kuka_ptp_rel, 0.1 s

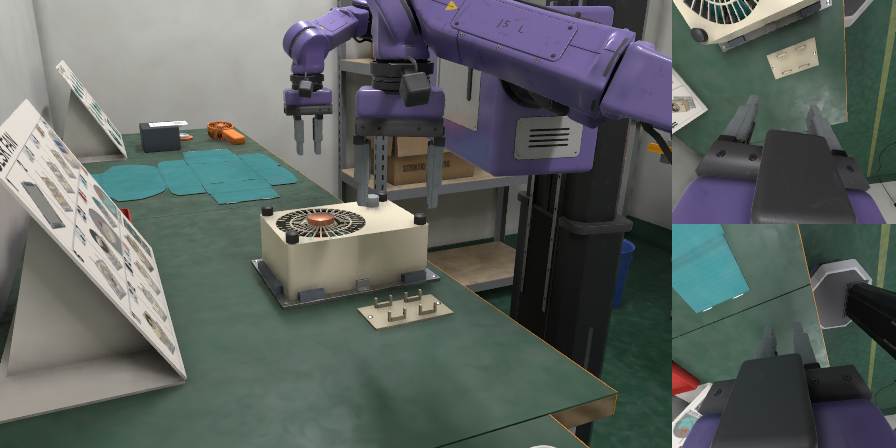R joints 137 70 45 137 71 95 -60, 356 -239 919, 0 0 -100, -100 -2 0, 26. L joints 149 98 48 139 -31 -135 -12, 324 330 975, 0 -1 -100, -95 30 -1, 70. Torso joints 694. Base. Camera 508 963 1163, -16 -93 -32, -98 17 -1

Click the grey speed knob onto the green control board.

L: PTP_REL {A1 -0.10, A2 0.32, A3 0.23, A4 0.00, A5 0.26, A6 -0.50, A7 0.13}
